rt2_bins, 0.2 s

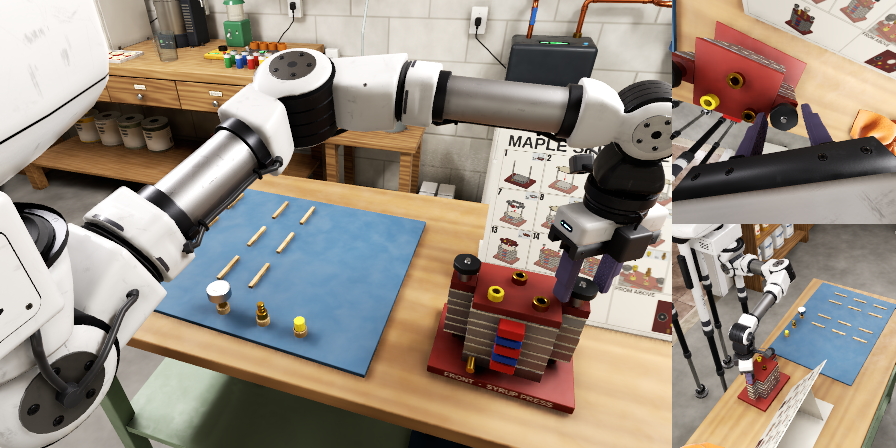R 630 -444 171, 1 0 -100, 59 -81 0, 48. Base. Camera 130 -317 567, 76 32 -57, 37 -93 -3

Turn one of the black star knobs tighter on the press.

0 128 128 128 128 128 128 194 128 128 128
